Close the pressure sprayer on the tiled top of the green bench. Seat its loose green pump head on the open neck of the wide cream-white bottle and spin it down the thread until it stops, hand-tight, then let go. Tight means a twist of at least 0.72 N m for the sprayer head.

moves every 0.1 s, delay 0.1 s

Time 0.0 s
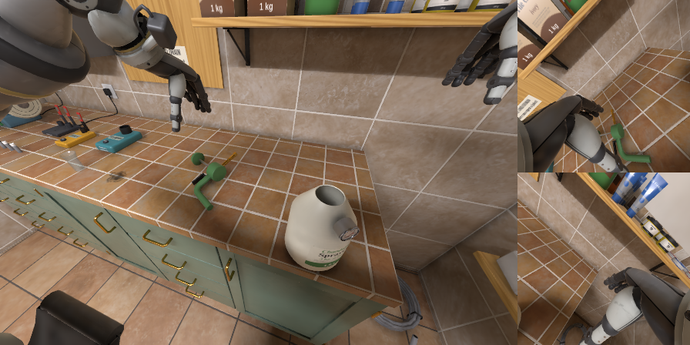C540 R573515317500600500532500595080t513490603i518589604m503590605r489590602l476588586e616507244 L466533334500600500469500405081t513510603i518411604m503410605r489410602l476412586e390527298

hold
R498502500500499500500t500503501i500497501m500496500r500496500l500497501 L499503502t500497501i500503501m500504500r500504500l500503501
R494505499501497500500t500507501i500493501m500493500r500493500l500495503 L497507505500501500500t500493501i500507501m500507500r500507500l500505503
R488511499503494500500t500510501i500490501m500490500r500490500l500493504 L495514512500503500500t500490501i500510501m500510500r500510500l500507504
R481517499505490500500t500511500i500490500m500489500r500490500l500494503 L492522519500505500500t500489500i500510500m500511500r500510500l500506503
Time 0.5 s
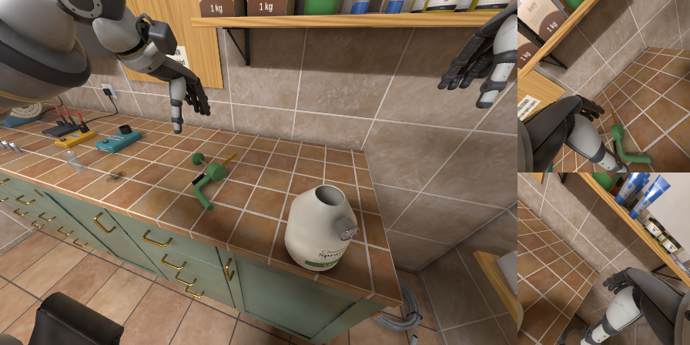C540 R571517317500600501529499596076t513495605i518583606m503584605r490584602l476584588e616507244 L465535336500600500467500405077t513505605i518417606m503416605r490415602l476416588e389528297

R475523498506487501500t500511500i500490500m500489500r500489500l501494503 L490529524500507500500t500490500i500509500m500511500r500510500l500506503
R470527497507485501500t500511500i500490500m500489500r500489500l501493502 L488534528500508500500t500490500i500505500m500503500r500506500l500505502
R468529497507484501500t500511500i500489500m500489500r500489500l500491502 L487537531500508500500t500499500i500500499m500501500r500501500l500499500
R468530498507483501500t500511500i500489500m500489500r500489500l500490501 L486538531500508500500t500499500i500502500m500502500r500502500l500501500
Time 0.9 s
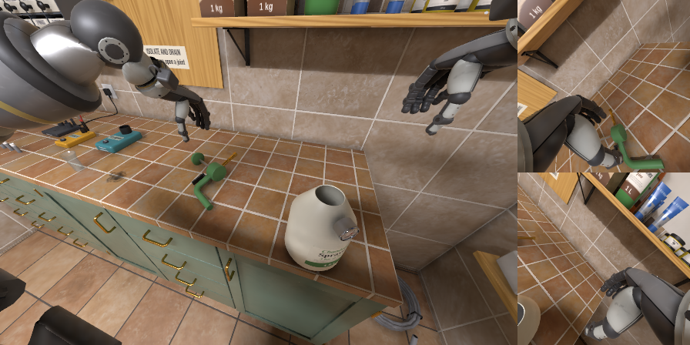C540 R560527316498599510509490599049t513508605i518570606m503570605r490570602l477574592e619513243 L461548347500600499457499409054t513493605i518427606m503426605r490426602l477423591e385532293

R468530498507483500500t500504500i500499500m500499500r500495500l499493499 L486538531501508500500t500488499i500506500m500504500l500503501
R468529497508483500500t501516497i500492499m500496499r500495500l500493498 L487537531501508500500t501476497i500512500m500507499l500503501
R467529497508483501500t500499500i500497500m500497500r500498500l500506499 L487537531500508500500t500498500i500502500m500501500
R468530498507483501500t500501500i500496500m500495500r500497500l500505500e500517506 L487538531500508499500t500511500i500496500m500498500
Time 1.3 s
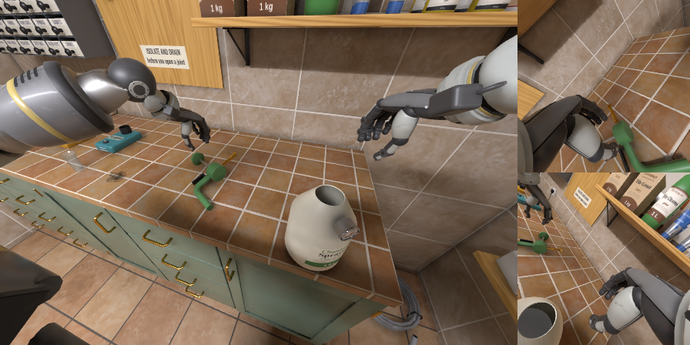C540 R546540316494598521484479596028t513521604i518561605m503563605r490562602l477563592e620521245 L455564360500600500447500415033t513478603i518434605m503431605r490428602l477427592e384536291

R470528498507485501500t500507499i500495499m500498500r500499500l500500499 L487538532501508500500t499515501
R474524498506487501500t502522494i500489497m500495498l500493500 L486537531501507500500
R480519498504489501500t500501500i500499500m500499500l500499500 L488535528500507500500e509509510
R487513499503493500500t499491502i500505501l500497500 L489531525500507500500i500499500e510508511
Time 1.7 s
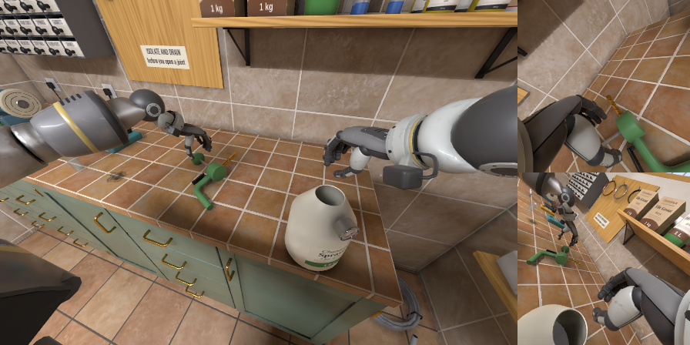C540 R533551315488595528464470588011t514532601i518553604m503558604r490560602l477564592e619528248 L449581374500600500437500422052t512493604i518429605m503428605r490428602l477427592e386541294

R493507499502496500500m500502501 L492523520501505500500
L494516513500503500500
L497508507
hold
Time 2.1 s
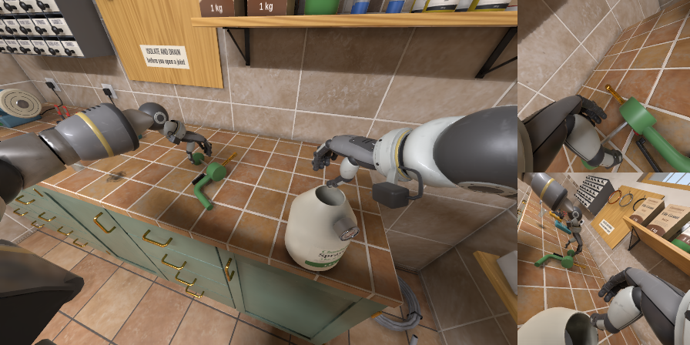C540 R530554315486595529459468585027t512520604i518559605m503560605r490560602l477562591e618531250 L446590382500600500432500427053t512493604i518428605m503428605r490428602l477427592e390544298

hold
hold
R500503501
R501507501
R501513501
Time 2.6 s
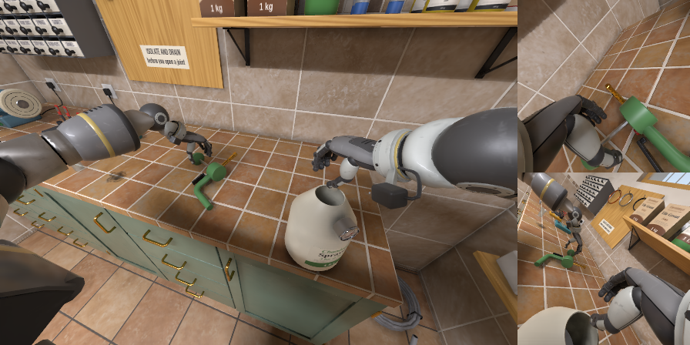C540 R531555315486595529459468585027t512519605i518560605m503560605r490560602l477562591e618531250 L446590382500600500432500427053t512493604i518428605m503428605r490428602l477427592e390545298

R501517501
R500518501
R499516502
R498514504
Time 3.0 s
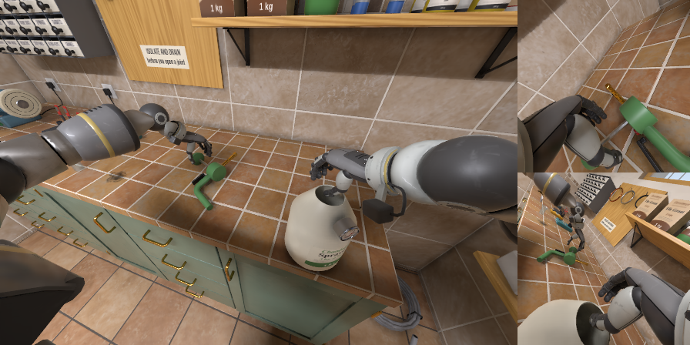C540 R531562315486595529459468585027t512519605i518560605m503560605r490560602l477562591e619535249 L446590382500600500432500427053t512493604i518428605m503428605r490428602l477427592e390545298

R498511505
R499508504
R499505502
hold
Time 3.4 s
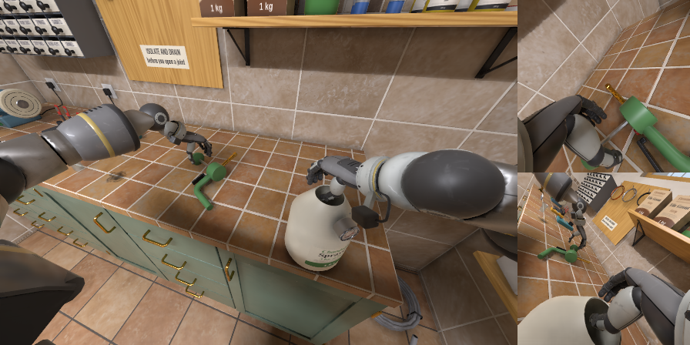C540 R530566317486595529459468585027t512519605i518560605m503560605r490560602l477562591e618539250 L446590382500600500432500427053t512493604i518428605m503428605r490428602l477427592e390545298

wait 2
Rt500505500i500497500m500497500r500496500l500496500
Rt500506500i500496500m500495500r500495500l500495500
Rt500506500i500496500r500495500l500495500
Rt500505500i500496500m500495500r500495500l500495500
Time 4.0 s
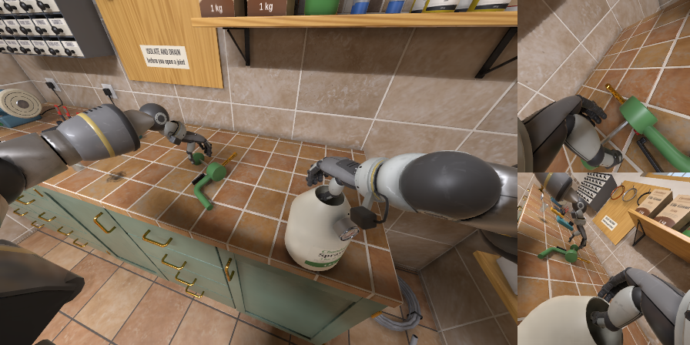C540 R530566317486595529459468585020t512524605i518557605m503556605r490556602l477558591e618539251 L446590382500600500432500427053t512493604i518428605m503428605r490428602l477427592e390545298

Rt500504500i500496500m500495500r500495500l500495500
Rt500505500i500496500m500495500r500495500l500495500
Rt500505500i500495500m500495500r500495500l500495500
Rt500505500i500495500m500495500r500495500l500495500
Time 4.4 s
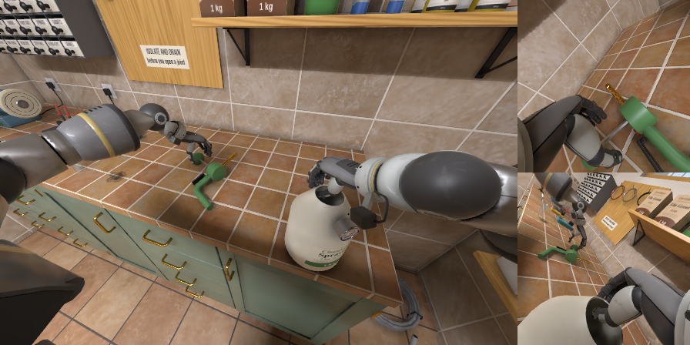C540 R530566317486595529459468585009t512529605i518552605m503550605r490550602l477552592e618539251 L446590382500600500432500427053t512493604i518428605m503428605r490428602l477427592e390545298

Rt500505500i500495500m500495500r500494500l500495500
Rt500505500i500500499m500500499r500494500l500495500
Rt501504499i500497499m500498499
Rt502514494i499492497m500495498 L500500500
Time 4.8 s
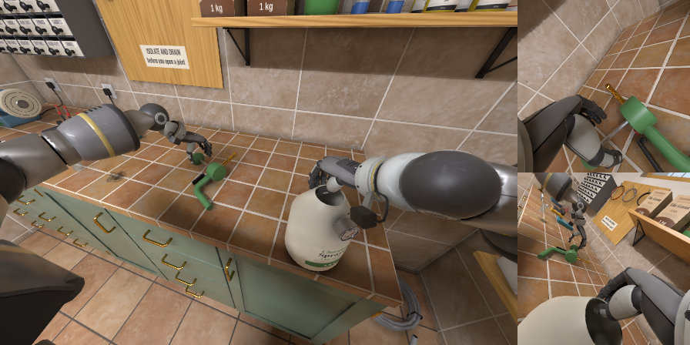C540 R530566317486595529459468585001t513535605i518549605m503548605r489544603l476546592e618539251 L446590382500600500432500427053t512493604i518428605m503428605r490428602l477427592e391545298

Rt504525485i499484494m501491496
Rt505531479i499480490m501489494r501496498
Rt504530481i499481491
Ri499481491m500489495r501494497l500499500
hold
R501499500
R501497500
R502492501500502500500
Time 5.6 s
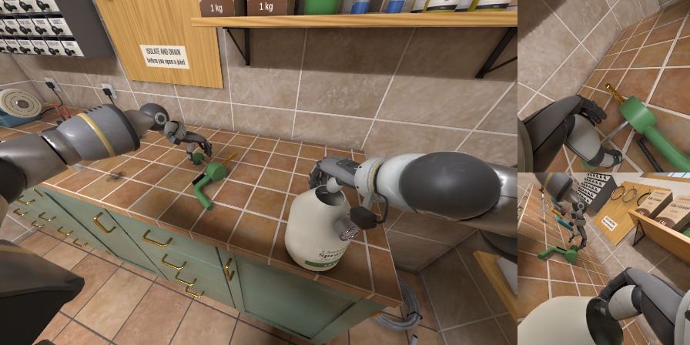C540 R530566317486595529459467585000t513537603i517547605m503547605r490542602l476544592e618539250 L446590382500600500432500427053t512493604i518428605m503428605r490428602l477427592e391545298

R504486504500504500500
R508483509501507500500
R512484514501512500500t504532480r500499499e498488504
R516486517499516500500
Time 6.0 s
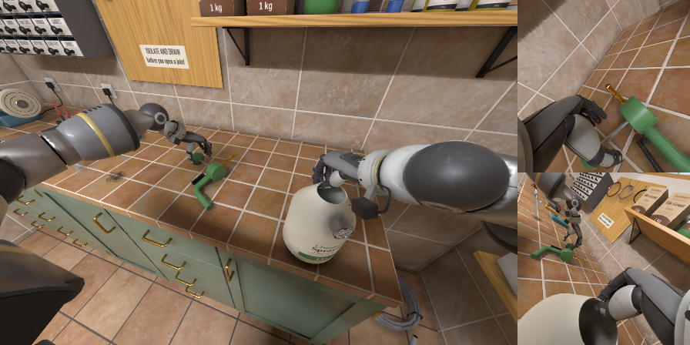C540 R532563319488594530464467587000t514536604i516547605m503546605r490539601l476544592e618537251 L446590382500600500432500427053t512493604i518428605m503428605r490428602l477427592e390545298

R519489519499517500500t503532480r500499500
R521494520499518500500
R521497522500519500500
R520497522500519500500
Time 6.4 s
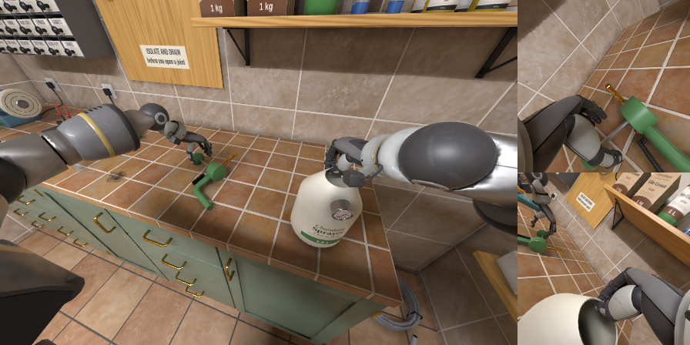C540 R540561328495595532487467594000t514536604i516547605m503546605r490539601l476544592e616535254 L446590382500600500432500427053t512493604i518428605m503428605r490428602l477427592e390545298

R519496521499519500500
R519495521499519500500t502531480r500501500
R520496521499518499500
R520497521499518500500
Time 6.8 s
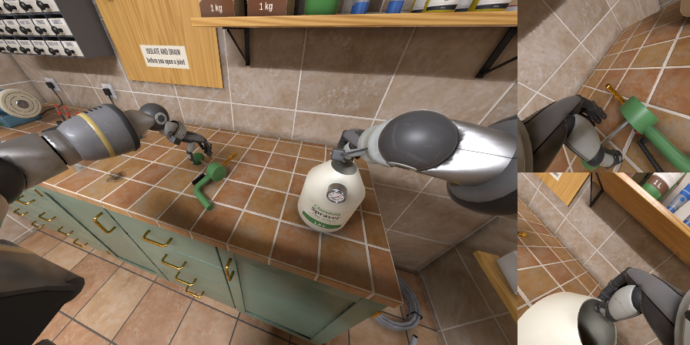C540 R549561338504595532514467593000t514536604i516547605m503546605r490538601l476544592e612535260 L446590382500600500432500427053t512493604i518428605m503428605r490428602l477427592e390545298

R520497522500519500500r501497499
R519496522500519500500
R519496521499519500500
R520496521499518500500
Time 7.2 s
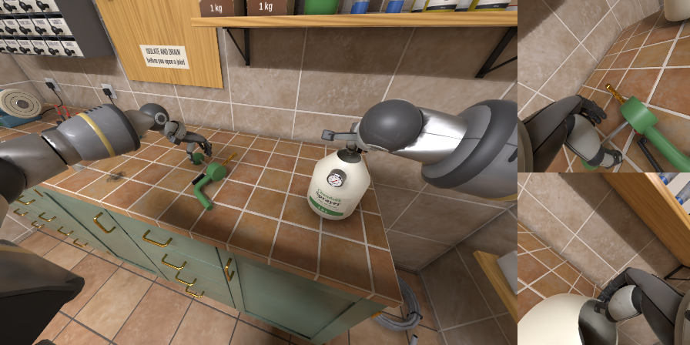C540 R559561348514594530539467586000t513536604i516546605m503546605r490539601l476544592e607535266 L446590382500600500432500427053t512493604i518428605m503428605r490428602l477427592e390545298

R520497521500518500500
R519497520500517500500
R516498518500515501500
R513501515500511501500e489493510
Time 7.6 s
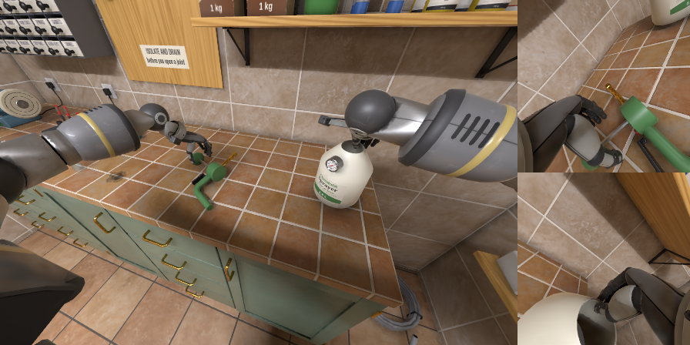C540 R568561357522594525561467572000t513535604i516546605m503545605r491539601l476544592e601534272 L446590382500600500432500427053t512493604i518428605m503428605r490428602l477427592e390545298

R509505510499506500500e494492506
R506505505t501531481r500499499e498497502
R502506501500500501500e500502500
R500506500500500501500e500503499
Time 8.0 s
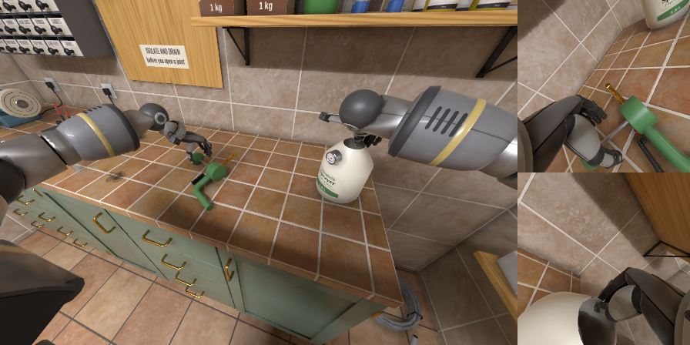C540 R572564362524594522568467565000t514536604i516546605m503545605r491538600l476544592e597533275 L445590382500600500432500427053t512493604i518428605m503428605r490428602l477427592e390545298

R500505499e500502500
Rr500498499e501501500
hold
hold
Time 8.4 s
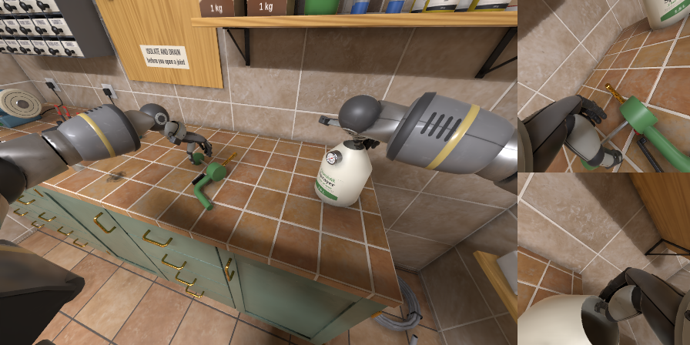C540 R573566363524594522569467565000t513536603i516546605m503545605r490538600l476544592e598534276 L446590382500600500432500427053t512493604i518428605m503428605r490428602l477427592e390545298

hold
R500503499t499516492i500491496m501496498r500499499 L500504499
Rt500499500i500499500m500499500r500501500 L501510500
Ri500501500m500501500l500501500 L502518500500501500500
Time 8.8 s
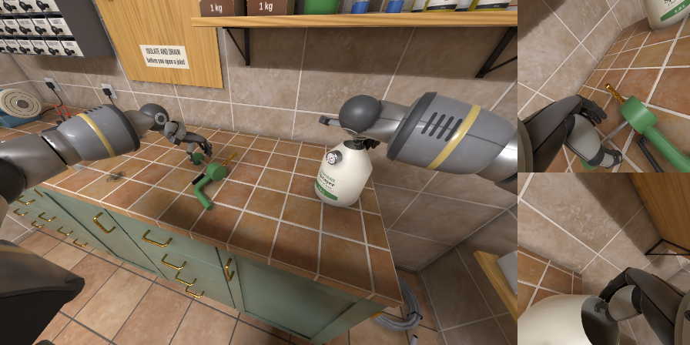C540 R573566363524594523568467565000t513536603i516547605m503545605r490538600l476544592e598534276 L446591382500600500432500427053t512493604i518428605m503428605r490428602l477427592e390545298

R500502500t500499500r500501500 L503523501
R499501499i500500499m500501500r500501500l500502500 L502523500
R499500499t500499500i500501500m500501500r500502500l500502500 L502520500
R498497498t500495500i500504500m500505500r500505500l500505500 L501516500
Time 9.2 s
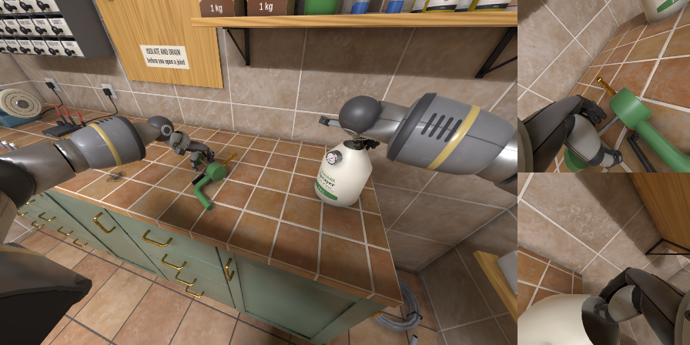C540 R573566363524594522569467565001t514534604i516549605m503547605r490540600l476545592e598534276 L446600382500600500431500427053t512493604i518428605m503428605r490428602l477427592e392548299

R497493497t499490501i500509500m500510500r500514501l500511500 L500513500
R496487496t499487501i501513500m500513500r500517502l500511500 L499509500
R497481496t499486500i501512500m500512500r500517502l500513500 L500505500
R497476497t500490500i501507500l500510500
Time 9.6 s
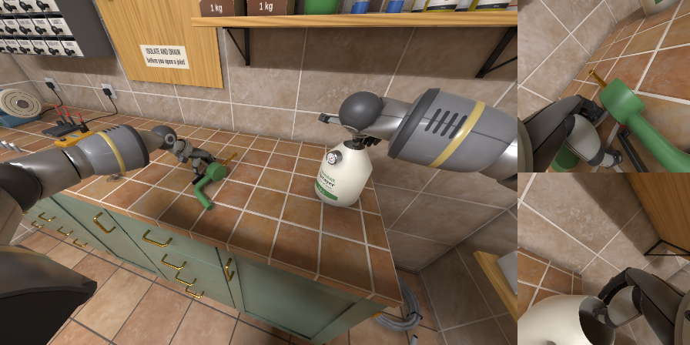C540 R572563361524595522569467565018t513526604i516558605m503556605r490552601l476555592e598533275 L447606382500600500432500427053t512493604i518428605m503428605r490428602l477427592e392550299

R498475499i501502500r500506500l501507500
R498480499i501499500 L500500500
R499486499
Ri500499500
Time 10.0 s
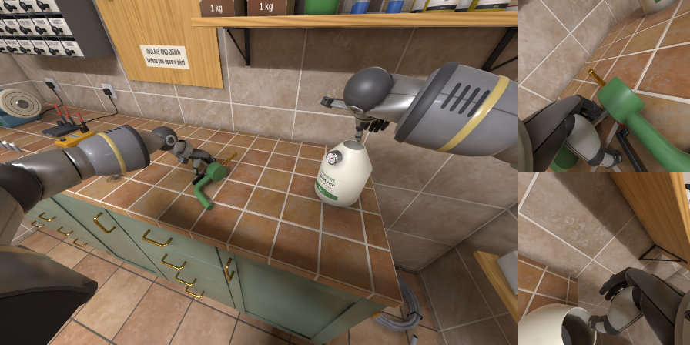C540 R571554361524595522569467565035t513516604i518564605m503563605r490563602l477565592e597528276 L447607382500600500432500427053t512493604i518428605m503428605r490428602l477427592e393550299

R500498500
R500499500
hold
hold
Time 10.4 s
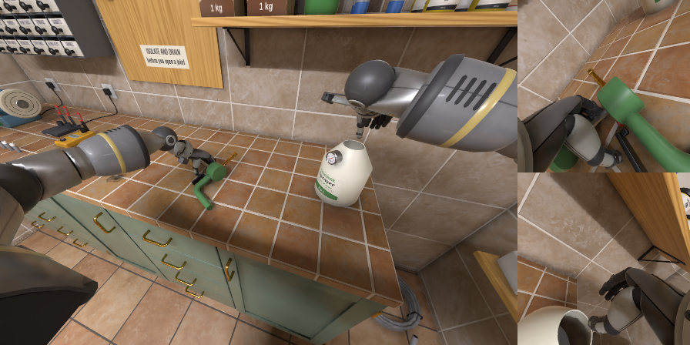C540 R571552360524595522569468565035t513516604i518563605m503564605r490563602l477565592e597527276 L447607382500600500432500427053t512493604i518428605m503428605r490428602l477427592e393550299

hold
Li500512500m500511500r500512500l496499500
Li502507502m499507503r497508502l497512502
Li501516498m500515496r499515497l499515502
Li501515497m501515495r500515496l500515501
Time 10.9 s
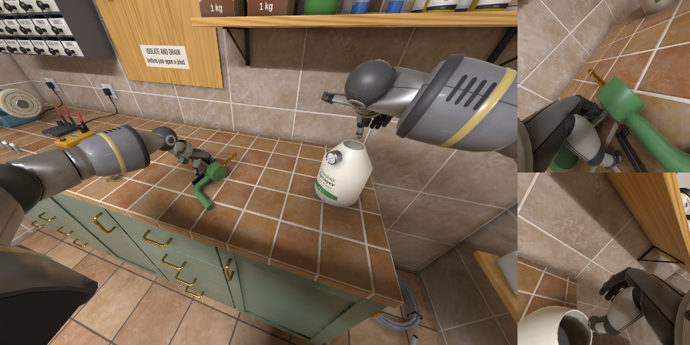C540 R571552360524595522569467565035t513516604i518563605m503564605r490563602l477565592e597527276 L447607382500600500432500427045t512493604i519436607m503435607r488436603l474433594e393550299

Li500515496m501515495r502514496l502514499
Li499514494m501513493r502513494l503514498
Li498514494m500513492r502513493l504513497
Li498513493m500512492r501512492l505512496
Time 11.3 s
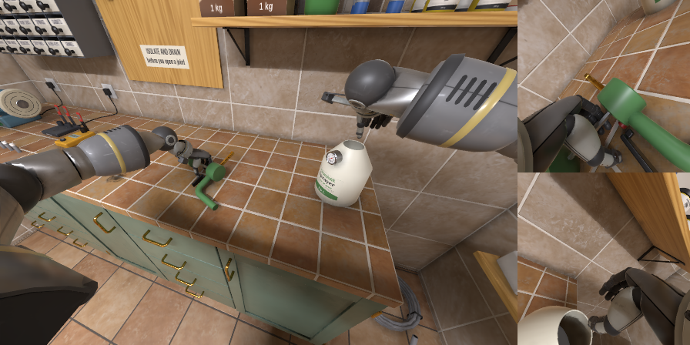C540 R571552360524595522569468565035t513516604i518563605m503564605r490563602l477565592e597527276 L447607382500600500432500427025t512493604i518456600m504455598r490455596l477452593e393550299

Li498512492m500511491r501511492l506511495
Li499512491m500510490r502510491l505511494
Li498511490m500509489r501510490l505510493
Li496509490m501508489r501509490l504508493
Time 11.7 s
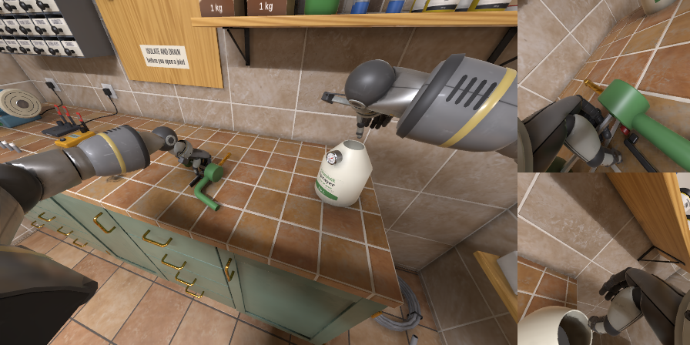C540 R571552360524595522569468565035t513516604i518563605m503564605r490563602l477565592e597527276 L447607382500600500432500427011t512493604i516471591m504469587r492469586l482467587e393550299

Li496507490m501507489r501508489l504505494
Lm502506488r501507489l503504495
Lm501505488r501505490l502503495
Rt500499500i500501500 Li500501498m500502492r500502492l502502496
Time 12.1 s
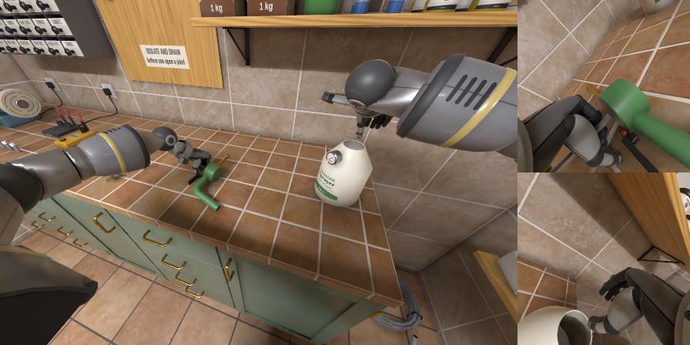C540 R571552360524595522569467565035t513516604i518563605m503564605r490563602l477565592e597527276 L447607382500600500432500427003t512493605i513479580m505477574r493479573l485474579e393550299

Rt500492501i500510500m500505501r500502500 Lm499499495r500500494l502501496
Rt499476499i500526496m500519499r499512500l499506499 Lm499497497r500499495l503501496
Rt500463491i500535491m500535493r499526497l498518496 Lm499496498r500499495l502501496
Rt498465487i500531488m500539487r500535491l497530488 Lm499496498r500499495l502500496
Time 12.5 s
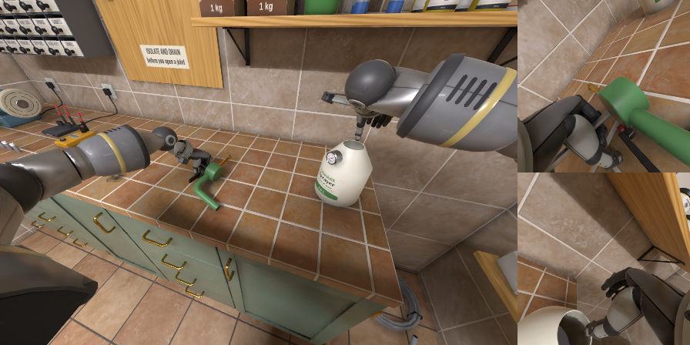C540 R571552360524595522569467565065t512500605i518581604m503576605r489571602l477569591e597527276 L447607382500600500432500427003t512493604i513480579m504476567r493479565l485477574e392550299

Rt500476486i500522488r501532488l498528484 Lm499497498r500499495l502500496
Rt501489491i500512492m501514491r501521490l500519485 Lm500498496r500498496l502500496
Rt501495495r500511493l501510491 Lm500499497r499498496l502500496
Rt501498498l500507493 Lr499498496l502500496
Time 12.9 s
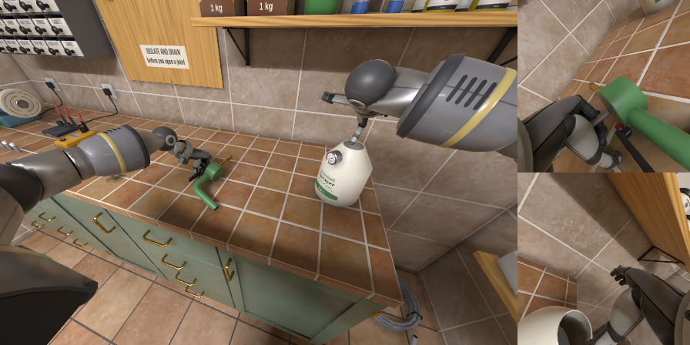C540 R571552360524595522569467565080t512470590i518609590m503610592r490608590l475601575e597527276 L447607382500600500432500427005t512493604i513480579m504473564r493477559l485477568e392550299

Li499501499m500499500r499498496l502500496
Rr500501499 L500497500r500497497l501500496
L500488500m500499500r500497497l501499496
L500476500m500499498r500497497l501499496
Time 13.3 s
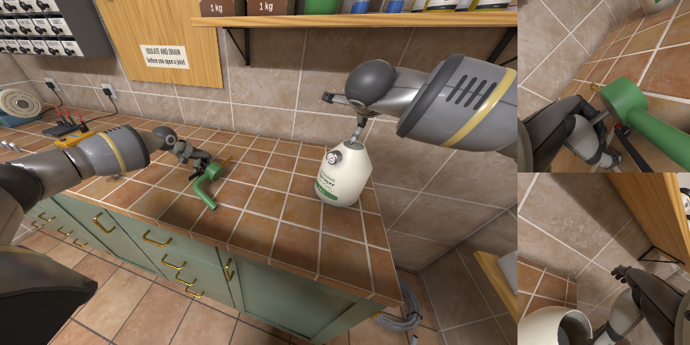C540 R571552360524595522569468565080t513469589i518610590m504611591r490611588l474605570e597527275 L447606382500600500432500427005t512493604i512480579m504472563r493474554l485478564e392550299

L500464500r499497497l501499496
L499460500r498497498l501499496e496483499
L500465500m500499499r498497498l501499496e498486500
L500476500r499497498l501499496
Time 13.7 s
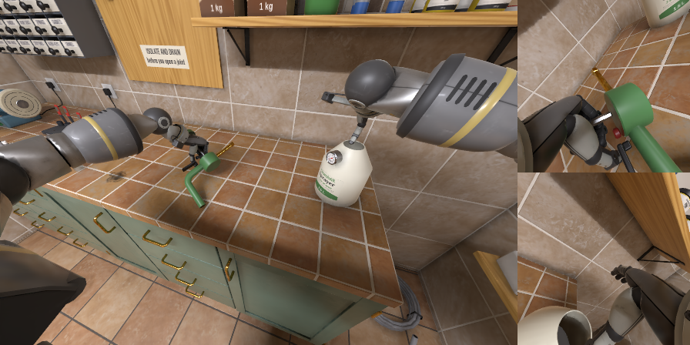C540 R571552361524595522569467565080t513469589i518610590m504611591r490611587l474605570e597527276 L447591382500600500432500427005t512493604i512480579m504471562r492470551l485476559e391546299

L500489500r500497498l501499496
Lm500499499r500499499l501499496
Lr501500500l500498496
L500499499m500498498
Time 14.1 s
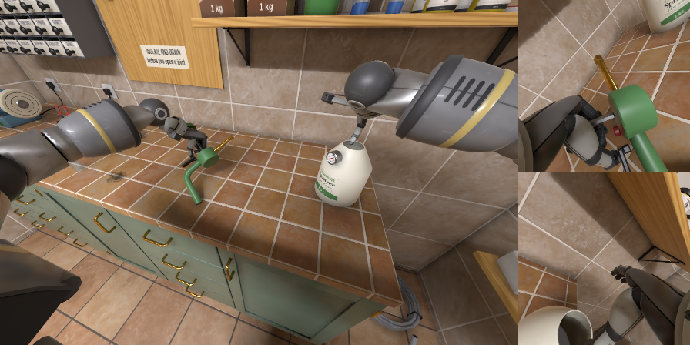C540 R571553361524595522569468565080t513469589i518610590m504611591r490611587l474605570e597527276 L447587382500600500432500427006t512493604i512480579m504470561r491468549l485475554e391544299

R501499499500500501500 L501497499l500498497
R503500498500499502500 L502493499501500501500t501501500r500500501l500498497
R506500496501498504500 L505485499502500503500l500498497
R509499492501496508500 L510475498503501504500l500498497
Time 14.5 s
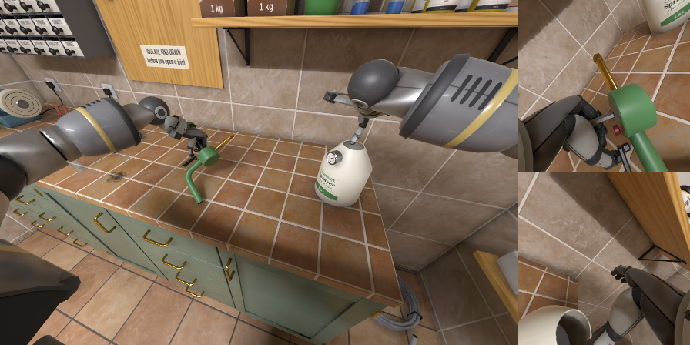C540 R571552360521595523569469566080t513469589i518610590m504611591r490611587l474605570e598527275 L447585382499600501432500427006t512493604i512480579m504469560r492468549l484473550e391544299

R514498488501495512500 L517467497505501506500
R517499485501493514500 L524465496506501510500
R519499484501492515500 L529466495508502512500
R519499484501492516500 L533471494510502513500
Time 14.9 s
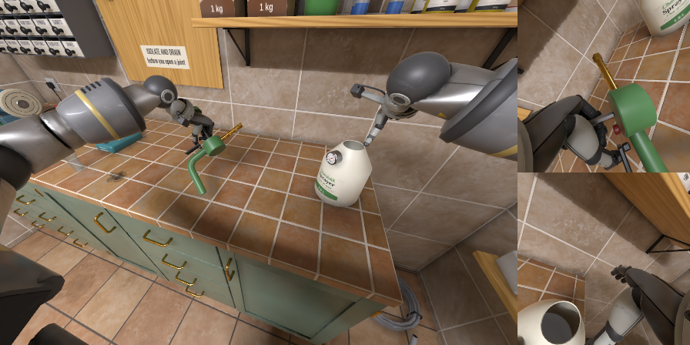C540 R577552355502597525567480571080t513469589i518610590m504611591r490611587l474605570e607529266 L455572381487599509430498428006t512493604i512480579m504469560r492469550l483471548e393541302

R518499484501492516500 L535474493510502514500
R519499485501492516500 L537476493510502515500e524489520
R519499485501492516500 L537476493511502515500r499500499l499497498
R519499485501493516500 L536476493511502515500
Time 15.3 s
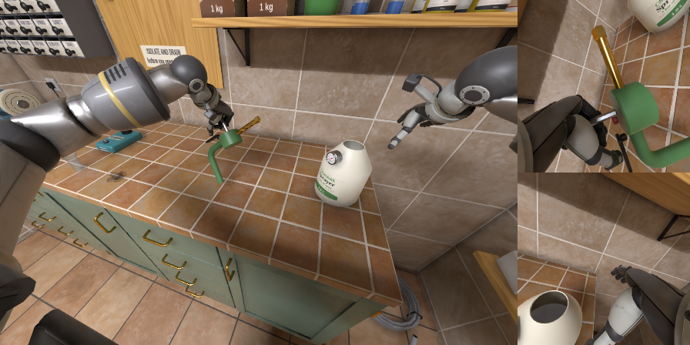C540 R584551348476594525561495579080t513469589i518610590m504611591r490611587l474605570e617533253 L470560379467591525429494430007t513493604i512480579m504468559r492468550l483471548e402537309

R517499485502493516500 L536477493510502515500l499497498
R516500487502492517500 L536477493510502515500m500499499l500498498
R516500488501492517500 L536477493511502515500
R514500489501492516500 L536478493511502515500m500498498
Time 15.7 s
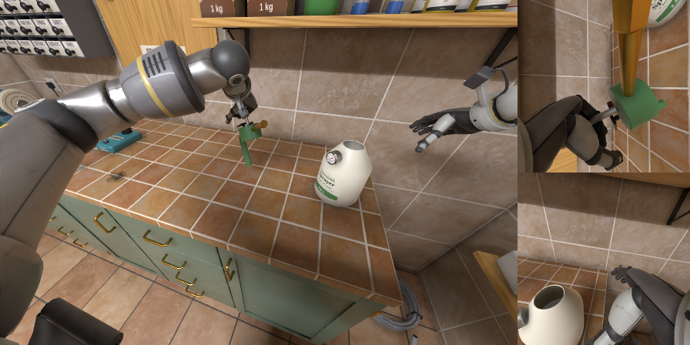C540 R590551342451584523551507586080t513469589i518610590m504611591r490611587l474605570e622537240 L485550376449576540429489430007t513494604i512480579m504468559r491469549l482467545e416532318

R512500490501492516500 L536478493511502515500e539481512
R512501491501493516500 L536477493511502515500
R512501491501493516500 L535477494511502515500l501502502
R512501491502492516500 L535478494511502515500
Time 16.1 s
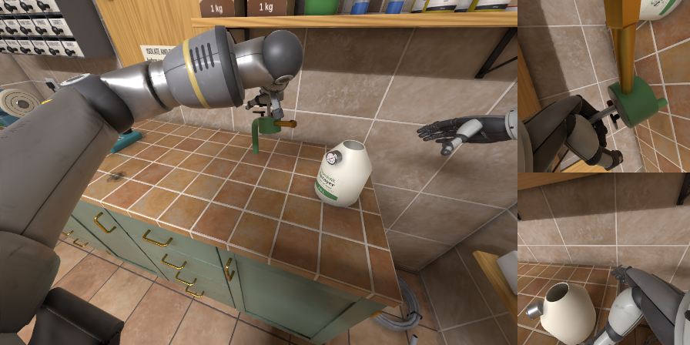C540 R595551338430569517539516591080t513469589i518610590m504611591r490611587l474605570e624540234 L500540374435555553430485430008t513494604i512480579m504467557r491469549l482467545e433525323

R512501491502492516500 L535478494511502515500l501502503
R512501491501492516500 L535478493511503515500l501502502
R511500491501493515500 L535479493510503515500
R509500492501493514500 L535480494510502514500m500499499l501500499e539482494
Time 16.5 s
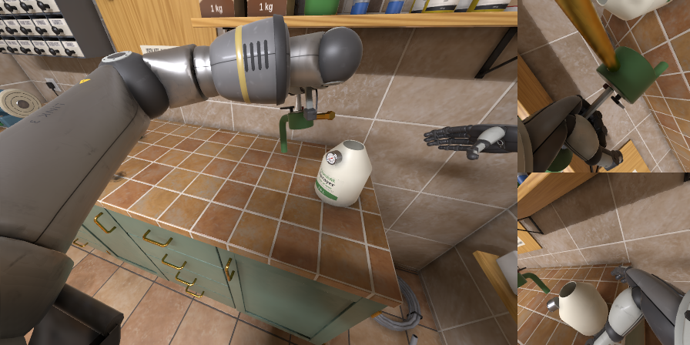C540 R600550334414550509523522595080t513469589i518610590m504611591r490611587l474605570e624544231 L515529371428530563431480430008t513494604i512480579m504466557r491469549l482470547e451518324

R507501494501494512500 L534482494510502513500i499501498l500498498e538483492
R505501496501496508500 L534488494509502511500i499501497l500497497
R503500497500498505500 L534495494507501509500l500497498
R501500499500499502500 L535501495505501508500i499501498l500497498
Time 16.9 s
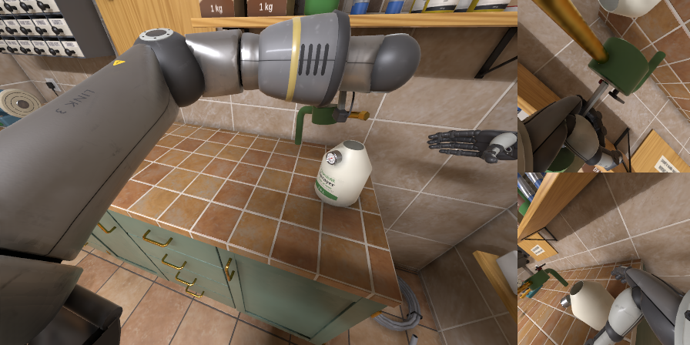C540 R603550331407536503512523597080t513469589i518610590m504611591r490611587l474605570e624548232 L530522369426507567434477429008t513494604i511481576m504465556r491468549l482468545e468512321

L535505495504501506500i499501498l500499500
R500500500 L534508494504501505500i498501497l501500501
L533508494504501504500l501502503
L530507495503501504500l501502503e529516490
